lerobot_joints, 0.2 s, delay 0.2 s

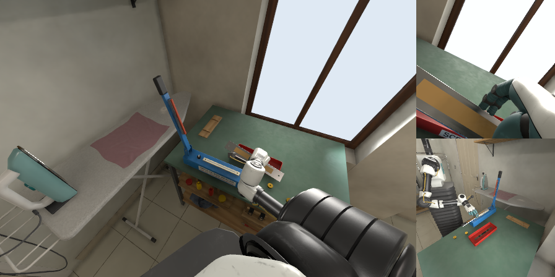R joints -25 31 110 -31 -70 98, 324 -486 155, 28 -27 -92, 30 -89 35, 43, tips 15 17 124, 24 75 126, 7 75 125, -10 43 55, -22 42 51. Torso joints 449. Base. Head -33 46. Camera 57 -48 793, 58 -37 -72, -54 -84 0
{"j1.pos": -24.7, "j2.pos": 30.8, "j3.pos": 109.5, "j4.pos": -31.1, "j5.pos": -70.3, "j6.pos": 98.1, "grip.pos": 44, "thumb_x.pos": 14.6, "thumb_y.pos": 17.0, "thumb_z.pos": 124.4, "index_x.pos": 23.9, "index_y.pos": 74.5, "index_z.pos": 125.5, "middle_x.pos": 6.6, "middle_y.pos": 74.8, "middle_z.pos": 125.3, "ring_x.pos": -10.1, "ring_y.pos": 43.3, "ring_z.pos": 55.5, "little_x.pos": -21.9, "little_y.pos": 41.6, "little_z.pos": 50.8, "t1.pos": 449.4, "forward.pos": 0.0, "left.pos": 0.0, "turn_left.pos": 0.0, "pan.pos": -32.6, "tilt.pos": 46.3}

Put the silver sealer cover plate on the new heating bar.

{"j1.pos": -5.1, "j2.pos": 15.5, "j3.pos": 105.9, "j4.pos": -23.9, "j5.pos": -78.1, "j6.pos": 70.3, "grip.pos": 29, "thumb_x.pos": 17.6, "thumb_y.pos": 39.0, "thumb_z.pos": 120.4, "index_x.pos": 22.8, "index_y.pos": 63.7, "index_z.pos": 123.7, "middle_x.pos": 6.2, "middle_y.pos": 63.7, "middle_z.pos": 122.4, "ring_x.pos": -10.2, "ring_y.pos": 43.6, "ring_z.pos": 55.3, "little_x.pos": -21.5, "little_y.pos": 41.6, "little_z.pos": 50.8, "t1.pos": 449.4, "forward.pos": -0.1, "left.pos": 0.0, "turn_left.pos": 0.0, "pan.pos": -32.6, "tilt.pos": 46.3}
